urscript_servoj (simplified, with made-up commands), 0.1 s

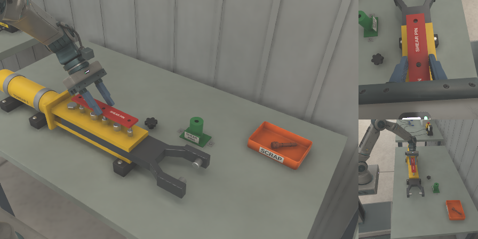R joints -25 31 -2 101 -36 71 -44, 523 65 164, -3 -63 -77, -100 5 0, 40. Torso joints 492. Base. Camera -62 -509 764, 68 38 -63, 51 -86 3
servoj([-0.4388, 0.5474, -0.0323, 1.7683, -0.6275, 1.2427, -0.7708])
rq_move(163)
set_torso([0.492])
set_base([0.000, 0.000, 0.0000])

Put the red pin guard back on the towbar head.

servoj([-0.4395, 0.5569, -0.0328, 1.7705, -0.6300, 1.2334, -0.7635])
rq_move(254)
set_base([0.000, 0.000, -0.0003])
